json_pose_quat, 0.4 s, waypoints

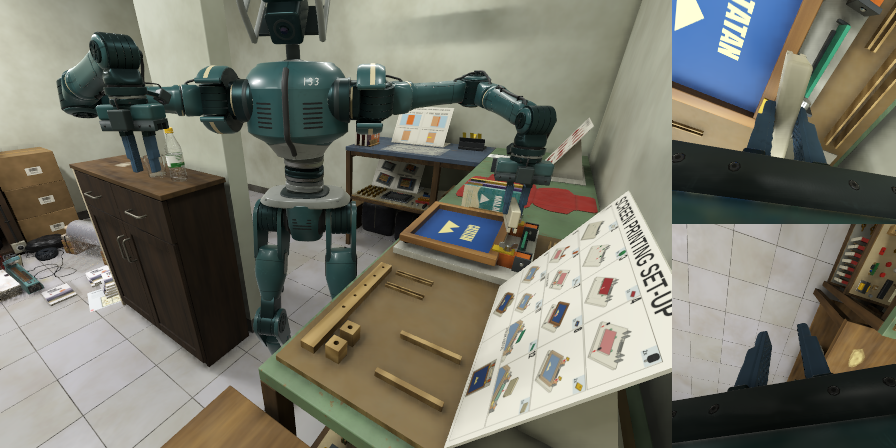R 367 -254 293, 1 0 -100, -1 100 0, 29. L 225 568 161, 1 -1 -100, 30 96 0, 19. Base. Camera 967 202 450, -90 -9 -42, -9 100 -1
{"right": {"position": [0.367, -0.254, 0.293], "rotation": [0.005, -0.003, 1.000, 0.002], "gripper": 0.029}, "left": {"position": [0.225, 0.568, 0.161], "rotation": [0.006, 0.149, 0.989, -0.003], "gripper": 0.019}, "base": [0.000, 0.000, 0.000]}

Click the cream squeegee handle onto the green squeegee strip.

{"left": {"position": [0.208, 0.628, 0.125], "rotation": [0.005, 0.251, 0.968, 0.001], "gripper": 0.000}}
